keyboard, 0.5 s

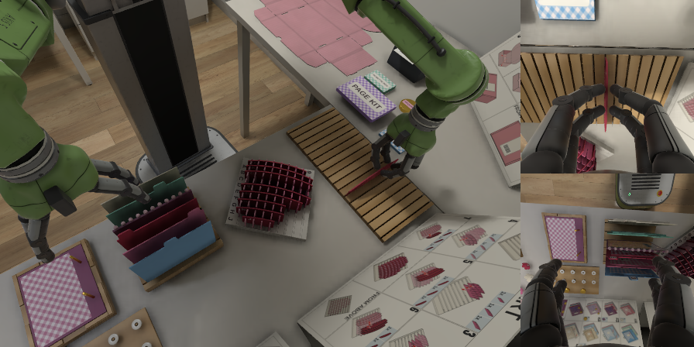R -234 425 177, 0 100 0, 78 0 62, 126, tips 18 -74 147, 18 74 147, -18 74 147, -18 -74 147. L 321 591 384, -9 99 -6, 55 0 -83, 5, tips 18 11 147, 18 -11 146, -18 -10 147, -18 11 147. Base. Camera 654, 3 86 51, 100 -4 0

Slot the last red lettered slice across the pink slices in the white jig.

L> a3 f5 w5 x1
